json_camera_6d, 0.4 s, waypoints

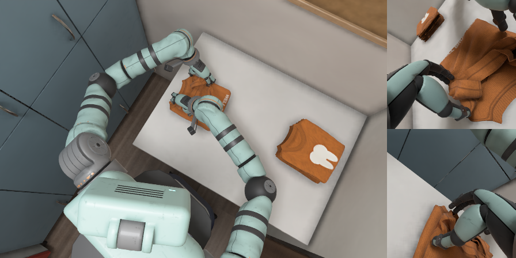R -42 -78 1151, -5 20 98, -74 -66 10, 59, tips 13 3 104, 18 75 105, 4 75 105. L 24 -186 1176, -5 19 98, -88 -47 4, 59, tips 12 -3 104, 18 -75 105, 4 -75 105. Base. Camera 1146, 0 -23 -97
{"right": {"position": [-0.042, -0.078, 1.151], "rotation": [-0.668, 0.721, -0.186, -0.742, -0.663, 0.099], "gripper": 0.059, "thumb": [0.013, 0.003, 0.104], "index": [0.018, 0.075, 0.105], "middle": [0.004, 0.075, 0.105]}, "left": {"position": [0.024, -0.186, 1.176], "rotation": [-0.471, 0.860, -0.196, -0.880, -0.472, 0.044], "gripper": 0.059, "thumb": [0.012, -0.003, 0.104], "index": [0.018, -0.075, 0.105], "middle": [0.004, -0.075, 0.105]}, "base": [0.000, 0.000, 0.000]}

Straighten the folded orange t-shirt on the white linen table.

{"right": {"position": [-0.039, -0.080, 1.151], "rotation": [-0.666, 0.717, -0.207, -0.732, -0.681, -0.005], "gripper": 0.060, "thumb": [0.013, 0.004, 0.104], "index": [0.018, 0.075, 0.105], "middle": [0.004, 0.076, 0.105]}, "left": {"position": [0.024, -0.184, 1.175], "rotation": [-0.472, 0.859, -0.196, -0.869, -0.491, -0.057], "gripper": 0.060, "thumb": [0.013, -0.003, 0.104], "index": [0.018, -0.075, 0.105], "middle": [0.004, -0.076, 0.105]}, "base": [0.000, 0.000, 0.000]}
